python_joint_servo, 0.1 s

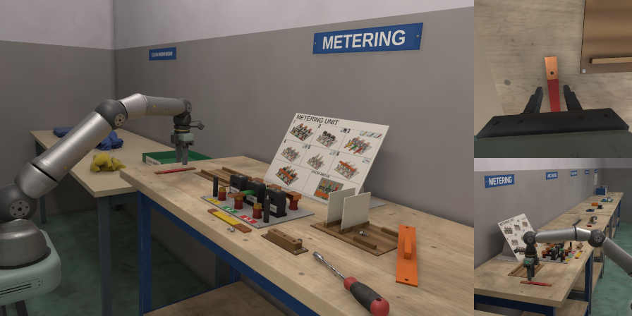R joints -6 45 23 52 -16 86 -158, 665 183 42, 0 0 -100, 4 -100 0, 41. Torso joints 362. Base. Camera -48 -1177 385, 58 79 -21, 81 -59 4
arm.servo_j([-0.106, 0.788, 0.403, 0.901, -0.283, 1.498, -2.765])
arm.gripper.move(0.041)
torso.move(0.362)
base.move(0.000, 0.000, 0.000)

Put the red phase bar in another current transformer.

arm.servo_j([-0.103, 0.787, 0.404, 0.911, -0.282, 1.490, -2.763])
